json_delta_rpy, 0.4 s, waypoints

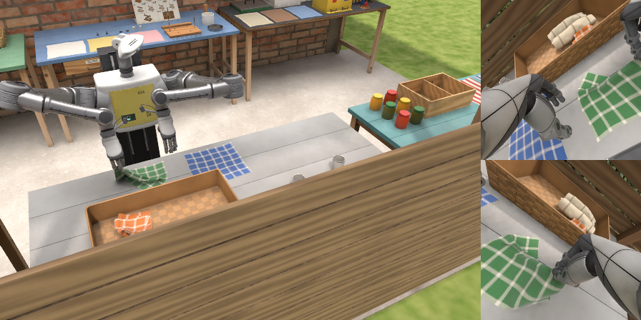R 439 -153 119, -15 0 -99, 99 0 -15, 0, tips 17 43 135, 25 50 134, 9 54 136, -11 51 131. L 415 67 147, -20 0 -98, -98 0 20, 52, tips 13 -17 134, 25 -84 136, 6 -84 135, -11 -85 131. Base. Camera 1845 -213 1188, -71 33 -62, 42 91 0

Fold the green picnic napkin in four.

{"right": {"position": {"x": 18.1, "y": -21.3, "z": -20.7}, "rotation": {"roll": -0.2, "pitch": -3.7, "yaw": 0.1}, "thumb": {"thumb_x": 4.8, "thumb_y": 37.3, "thumb_z": -18.8}, "index": {"index_x": -5.4, "index_y": -16.9, "index_z": -8.6}, "middle": {"middle_x": -3.6, "middle_y": -12.8, "middle_z": -7.0}, "ring": {"ring_x": 0.0, "ring_y": 0.3, "ring_z": -0.1}}, "left": {"position": {"x": 13.4, "y": -12.9, "z": -6.5}, "rotation": {"roll": -0.1, "pitch": -4.1, "yaw": 0.0}, "thumb": {"thumb_x": -0.2, "thumb_y": 0.5, "thumb_z": -0.5}, "index": {"index_x": 0.0, "index_y": -0.2, "index_z": 0.0}, "middle": {"middle_x": -0.1, "middle_y": -0.3, "middle_z": -0.5}, "ring": {"ring_x": 0.1, "ring_y": 0.5, "ring_z": 0.2}}, "base": {"forward": 0.0, "left": -0.1, "turn_left": 0.0}}
